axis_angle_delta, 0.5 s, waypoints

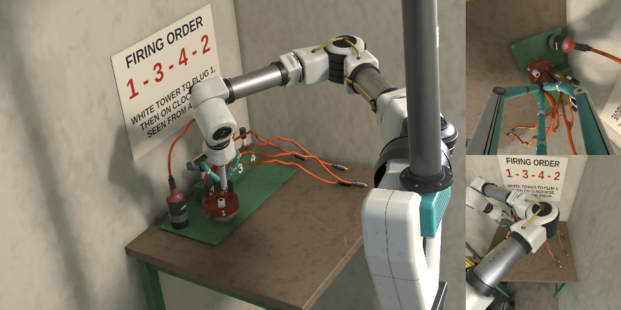R 589 -339 165, 30 -46 -84, 44 -71 55, 11, tips 0 -16 199, 11 0 199, -9 -1 199. Base. Camera -255 1058 1125, 44 -76 -48, -89 -43 -13

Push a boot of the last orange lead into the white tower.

position: 1.6 -0.8 -1.6; rotation: -0.97 0.00 0.26 3.2; gripper: 0.0; thumb: 0.0 0.5 -0.1; index: -1.4 -0.7 -0.6; middle: 1.6 -0.4 -0.6
base: 0.0 0.0 0.0
